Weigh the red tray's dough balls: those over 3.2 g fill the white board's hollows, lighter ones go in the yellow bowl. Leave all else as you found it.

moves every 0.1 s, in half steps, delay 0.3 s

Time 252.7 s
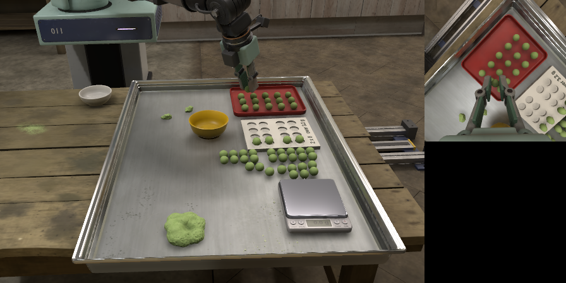C531 R521606484523593528577500436016e491552486

R532500353500462500500
R532500353500462500500
R532502353500464500500
R530502353500464500500
R530500351500464500500
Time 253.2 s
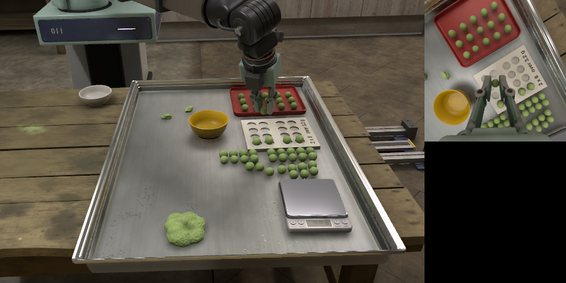C531 R527606454515593533591500458016e503552455

R532500351500464500500
R532500351500464500500
R532502353498464500500
R531504357498464500500
R529512373500464500500
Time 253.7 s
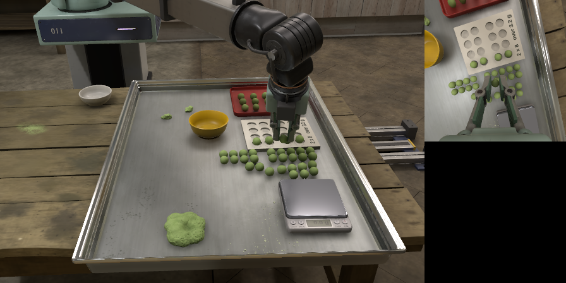C531 R534606421505593536599500485015e518552418

R523520392500466500500
R515528427500474500500
R507530459
R503526484
R501518494498498500506
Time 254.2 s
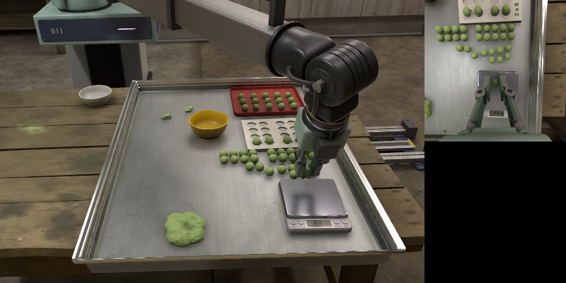C531 R540608395496593536600500510015e528555394

hold
hold
hold
hold
hold
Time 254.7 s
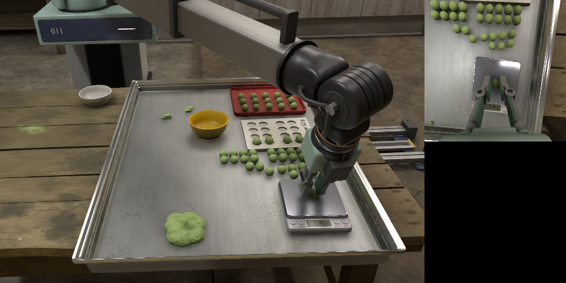C531 R540612392495593536599500514022e529558392

hold
R500500500500502500500
hold
hold
hold
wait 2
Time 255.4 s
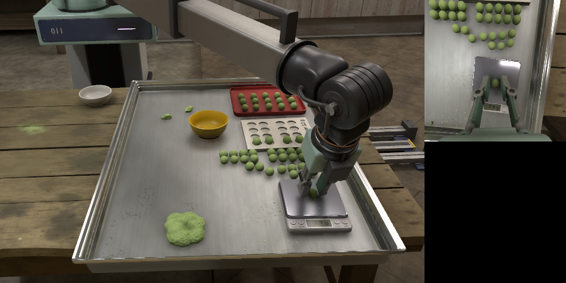C531 R540612392495593535599500513022e529558392

R500500500500500500492
hold
hold
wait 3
R498484502
R494468509
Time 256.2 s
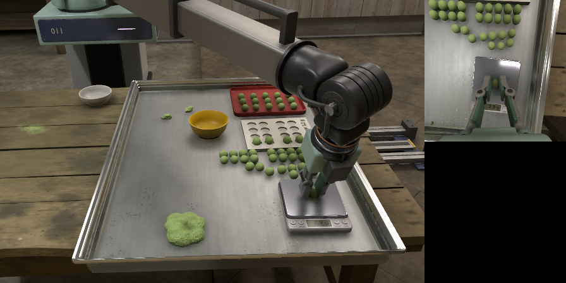C531 R540612392495593535599500513016e529558392

R476452532500510500500
R456450563500524500500
R435462592502534500500
R424476608502538500500
R418490618500538500500
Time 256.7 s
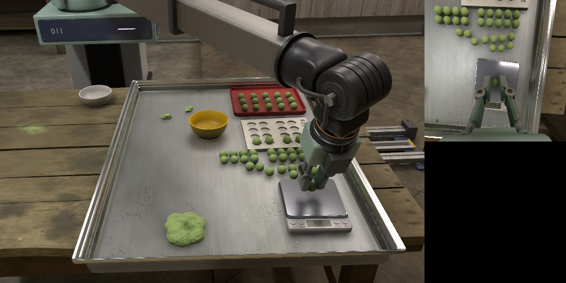C531 R539608393496593535599500512016e528554393

R416496621500538500500
R414498621500538500500
R414498621502538500500
R414498621502538500500
R414500621500538500500
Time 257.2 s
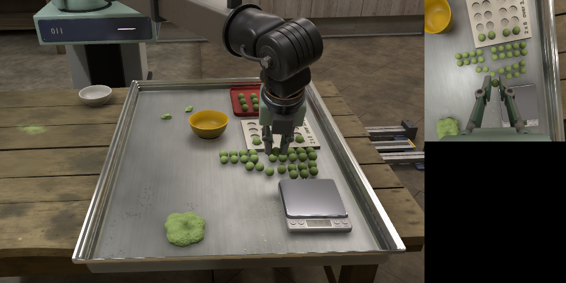C531 R525603414504593535599500488016e509550415

R414500621500540500500
R416502617500540502500
R424504606502538502500
R437508590502538500500
R454512565500538500500
